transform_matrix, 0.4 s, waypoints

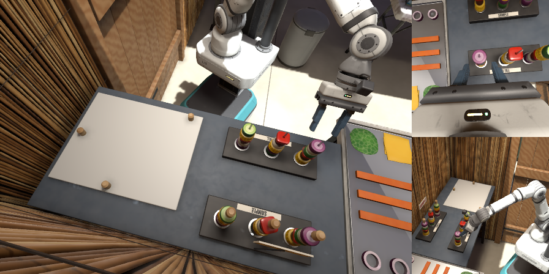R 410 534 162, 50 21 -84, 39 -92 0, 52. Camera 857 415 665, -39 -22 -89, -60 80 6
matrix: 0.777 0.386 0.497 0.410 0.325 -0.923 0.207 0.534 0.539 0.001 -0.843 0.162; gripper: 0.052

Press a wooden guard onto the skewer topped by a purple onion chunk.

matrix: 0.829 0.184 0.528 0.447 0.157 -0.983 0.096 0.401 0.537 0.004 -0.844 0.135; gripper: 0.033
